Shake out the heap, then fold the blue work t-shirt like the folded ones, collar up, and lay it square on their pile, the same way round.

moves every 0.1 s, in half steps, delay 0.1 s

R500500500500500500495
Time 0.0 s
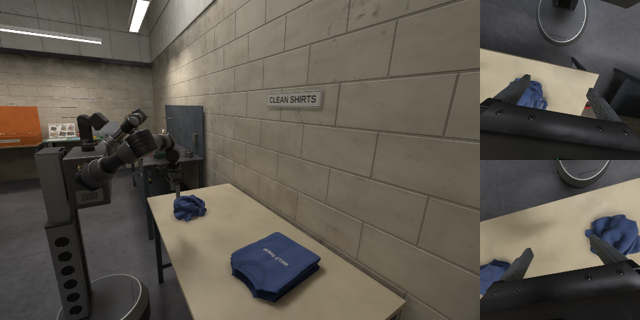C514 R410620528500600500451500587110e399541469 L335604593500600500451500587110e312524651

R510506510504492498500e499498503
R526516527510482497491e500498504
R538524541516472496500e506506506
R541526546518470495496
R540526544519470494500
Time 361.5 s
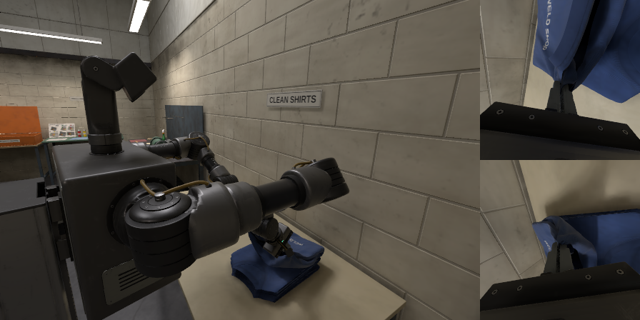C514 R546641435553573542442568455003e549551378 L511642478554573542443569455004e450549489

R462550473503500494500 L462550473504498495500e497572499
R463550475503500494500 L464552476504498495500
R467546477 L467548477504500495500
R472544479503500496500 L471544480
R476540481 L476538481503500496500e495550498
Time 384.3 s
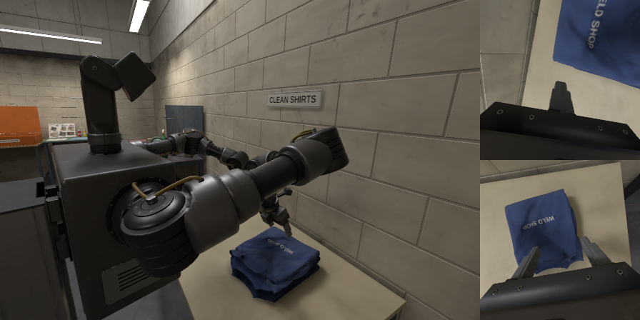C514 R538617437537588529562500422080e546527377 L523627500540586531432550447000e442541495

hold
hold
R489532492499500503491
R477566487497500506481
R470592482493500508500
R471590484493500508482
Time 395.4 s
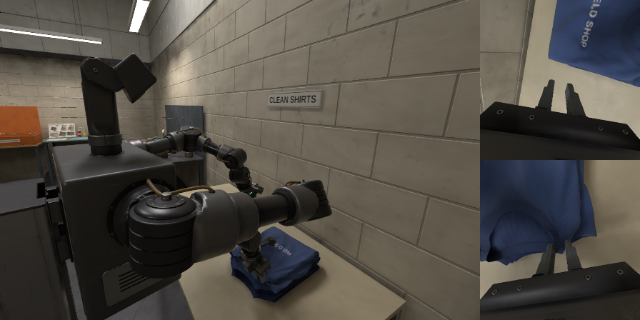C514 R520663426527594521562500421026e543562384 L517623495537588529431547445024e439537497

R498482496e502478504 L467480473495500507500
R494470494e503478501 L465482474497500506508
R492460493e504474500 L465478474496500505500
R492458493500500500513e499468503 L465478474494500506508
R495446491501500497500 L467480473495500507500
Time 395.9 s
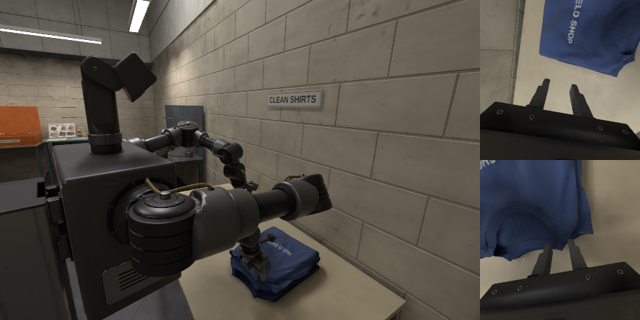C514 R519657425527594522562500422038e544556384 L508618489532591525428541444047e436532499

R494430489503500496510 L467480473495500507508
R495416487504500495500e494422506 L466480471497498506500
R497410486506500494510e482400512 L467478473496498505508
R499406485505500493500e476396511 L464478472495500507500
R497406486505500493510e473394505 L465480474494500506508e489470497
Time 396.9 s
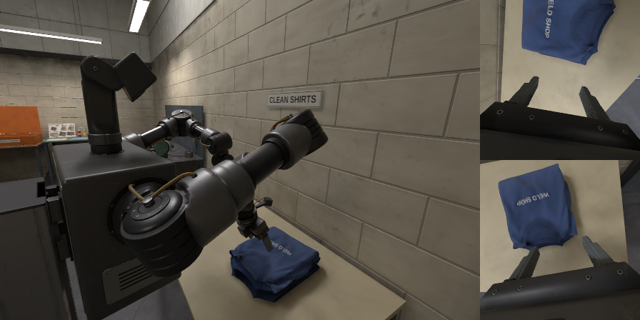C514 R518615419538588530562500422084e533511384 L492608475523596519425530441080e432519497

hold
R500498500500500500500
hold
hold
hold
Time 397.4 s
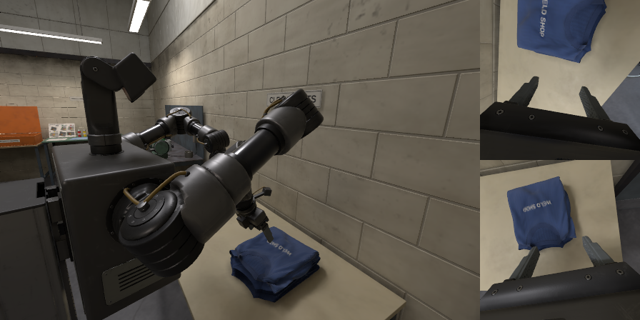C514 R518610419539587531562500422084e531507383 L490607474521596517425527440080e431518497

hold
hold
R498500501
L500500500
hold
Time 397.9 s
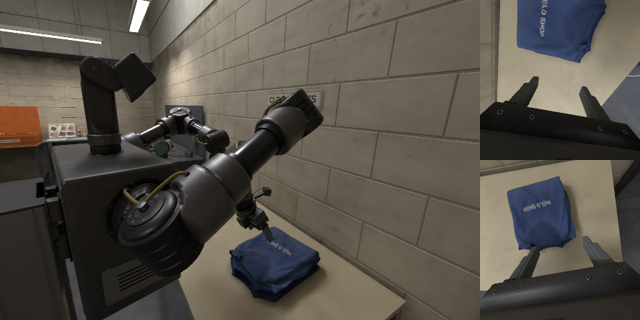C514 R517610419539587531562500422084e531507384 L490607474521596517425527440080e431518497

hold
hold
hold
hold
hold
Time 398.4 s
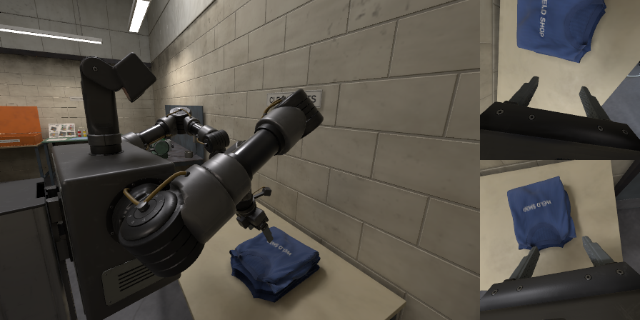C514 R517610419539587531562500422084e531507384 L490607474521596517425527440080e431518497

hold
hold
hold
hold
hold
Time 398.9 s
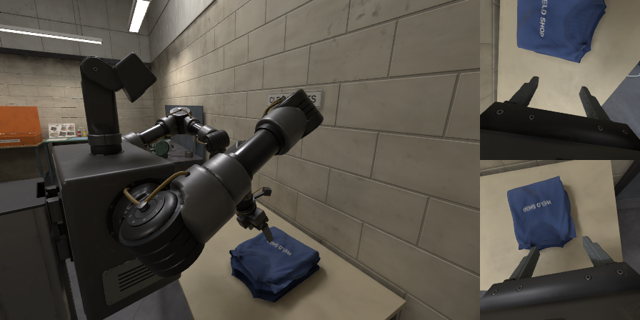C514 R517610419539587531562500422084e531507384 L490607474521596517425527440080e431518497

done
